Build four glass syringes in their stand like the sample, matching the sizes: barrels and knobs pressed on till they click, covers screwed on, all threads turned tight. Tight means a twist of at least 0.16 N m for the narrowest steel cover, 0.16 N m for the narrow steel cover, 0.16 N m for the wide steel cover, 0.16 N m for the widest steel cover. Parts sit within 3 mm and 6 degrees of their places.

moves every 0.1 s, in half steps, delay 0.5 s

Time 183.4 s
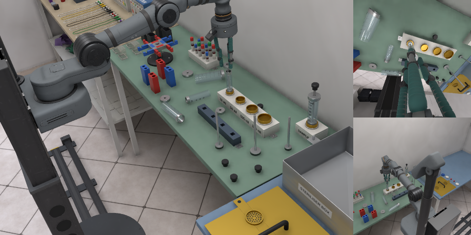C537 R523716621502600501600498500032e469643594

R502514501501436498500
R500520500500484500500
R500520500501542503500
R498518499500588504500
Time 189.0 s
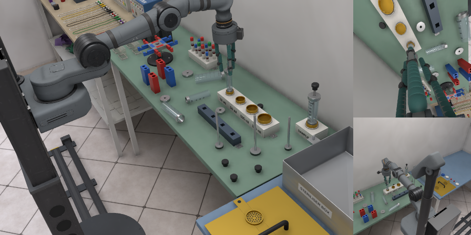C537 R523724622502600501432502427043e469647594

R500500500498388499500
R500500500498388499500
R498500499498388499500
R498500499496388499500
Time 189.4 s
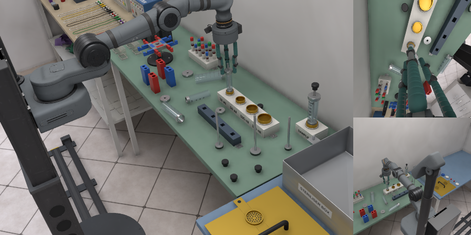C537 R523724622502600501509501400043e469647594

R500500500496388499500
R500500500498388499500
R500500500498388499500
R501500498498390499500
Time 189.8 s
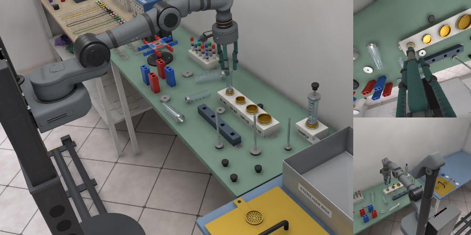C537 R524724622502600502580499440043e469647594

R500500500498390499500
R500502500496390499500
R500500500496396499500
R500500500498434499500
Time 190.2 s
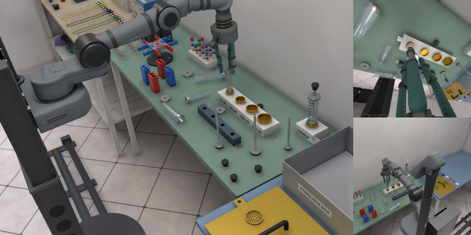C537 R523724622503600501598497520043e469646593

R500500500500476500500
hold
hold
R500500500500502500483
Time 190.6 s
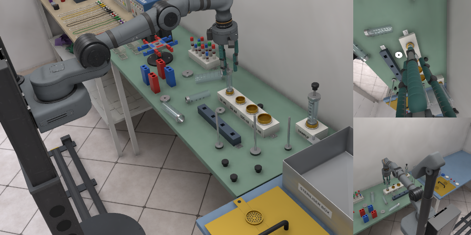C537 R523724622503600501552497585043e469646593

hold
R500500500500500500500
hold
hold
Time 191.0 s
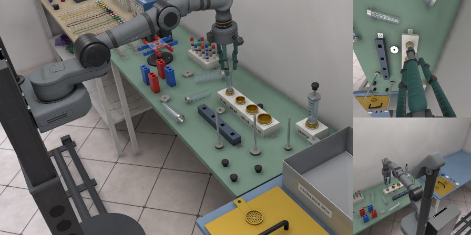C537 R523724622503600501524498597043e469646593

hold
hold
R500500500500500500490
R500500500500508500500
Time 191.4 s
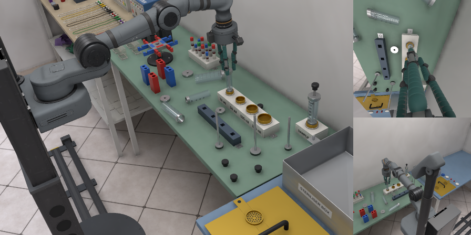C537 R523724622503600501525498597034e469646593

R502502501502546501500
R504504501502586501500
R502506501502606501500e502512501
R501506503502612501500
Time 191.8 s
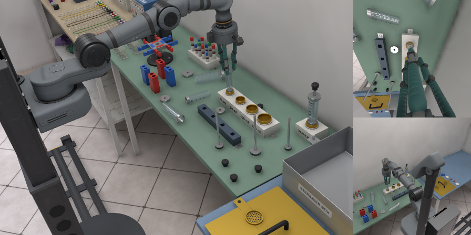C537 R523724622503600501525498597033e469646593

R502504501504610501500
R504504501504610500500
R503504503504612500500e502498494
R501504503504612500500
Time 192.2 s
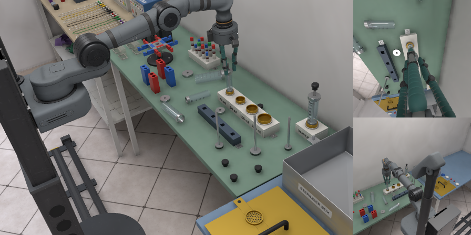C537 R524724621502600501563498578033e469647594

R504504501504610501500
R504504501504612501500
R503504503504612500500e504502495
R501504503503610499500
